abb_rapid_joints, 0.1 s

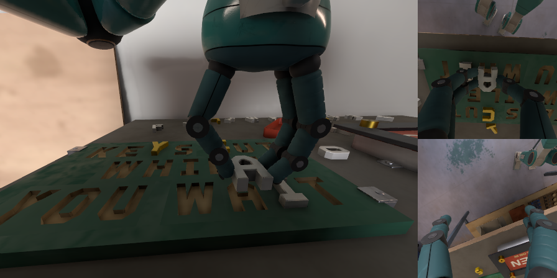R joints 110 137 -78 123 111 -92 -78, 287 -495 155, 0 -1 -100, 0 100 -1, 126, tips 0 -75 146, 12 74 147, -12 74 147. L joints 105 43 -63 132 -88 98 -134, 315 36 59, 0 -1 -100, -41 91 -1, 29, tips 0 23 145, 12 -23 146, -12 -22 147. Torso joints 387. Base. Camera 184 31 132, 88 32 -34, 34 -94 0
T_ROB_R: MoveAbsJ [109.9,136.9,-78.0,122.9,111.1,-92.2,-77.9], vmax, fine, tool0;
T_ROB_R: g_MoveTo 126.1;
T_ROB_R: Set_thumb [0.0,-74.9,145.6];
T_ROB_R: Set_index [11.5,73.7,146.7];
T_ROB_R: Set_middle [-11.5,73.7,146.7];
T_ROB_L: MoveAbsJ [104.7,43.3,-62.8,132.4,-87.6,98.0,-134.4], vmax, fine, tool0;
T_ROB_L: g_MoveTo 28.7;
T_ROB_L: Set_thumb [0.0,23.3,145.1];
T_ROB_L: Set_index [11.5,-22.8,146.3];
T_ROB_L: Set_middle [-11.5,-22.3,146.6];
Set_torso [387.2];
Set_base [0.0,0.0,0.0];

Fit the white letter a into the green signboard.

T_ROB_R: Set_index [11.5,73.6,146.8];
T_ROB_R: Set_middle [-11.5,73.6,146.8];
T_ROB_L: MoveAbsJ [104.2,43.2,-63.2,132.5,-88.3,97.8,-134.4], vmax, fine, tool0;
T_ROB_L: g_MoveTo 13.8;
T_ROB_L: Set_thumb [0.0,11.2,141.0];
T_ROB_L: Set_index [11.5,-13.0,143.3];
T_ROB_L: Set_middle [-11.5,-11.5,143.6];
Set_base [0.1,-0.1,0.0];
